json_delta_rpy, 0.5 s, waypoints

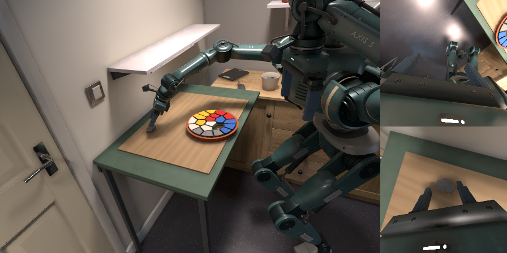R 716 -154 67, 53 1 -85, 2 -100 0, 62. L 284 306 347, 0 0 -100, 0 -100 0, 110. Base. Camera 539 776 626, 0 -83 -55, -99 6 -10

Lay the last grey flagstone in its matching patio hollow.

{"right": {"position": {"x": 10.8, "y": -0.9, "z": -1.5}, "rotation": {"roll": 0.3, "pitch": -0.8, "yaw": 2.4}}, "left": {"position": {"x": 0.0, "y": 0.2, "z": 0.0}}, "base": {"forward": 0.1, "left": 0.3, "turn_left": 0.0}}
